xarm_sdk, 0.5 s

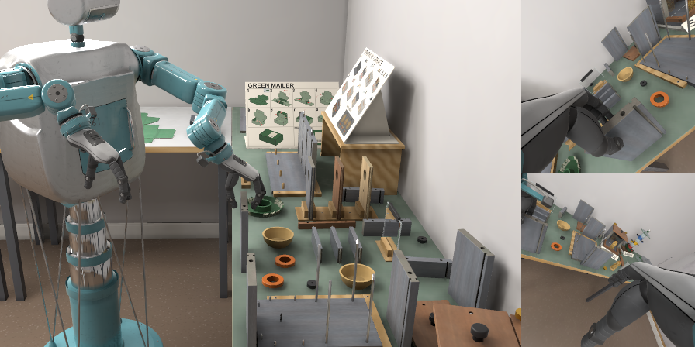R 460 -311 301, 0 0 -100, 100 0 0, 96, tips 15 -12 123, 21 106 124, 4 106 125. L 591 40 170, 0 0 -100, -82 -57 0, 35, tips 15 -22 124, 21 -72 126, 4 -72 125. Base. Camera 1353 -1104 788, -49 79 -36, 85 53 2
right.set_servo_cartesian([459.8, -310.7, 301.0, 179.9, 0.1, 90.1])
right.set_gripper_position(850)
right.move_thumb(15.0, -12.0, 123.1)
right.move_index(21.2, 105.6, 124.2)
right.move_middle(4.0, 106.3, 125.3)
left.set_servo_cartesian([591.0, 39.8, 169.8, 179.7, 0.0, -55.1])
left.set_gripper_position(307)
left.move_thumb(14.9, -21.9, 124.2)
left.move_index(21.1, -71.6, 125.6)
left.move_middle(4.3, -71.5, 124.9)
base.move(0.0, 0.0, 0.0)

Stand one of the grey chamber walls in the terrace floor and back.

right.set_servo_cartesian([459.7, -310.9, 301.1, 179.9, 0.1, 90.1])
left.set_servo_cartesian([591.3, 39.6, 142.8, 179.8, -0.1, -55.1])
left.set_gripper_position(294)
left.move_thumb(14.8, -24.3, 124.2)
left.move_index(21.0, -68.7, 125.6)
left.move_middle(4.3, -69.5, 124.9)
base.move(0.0, 0.2, 0.0)
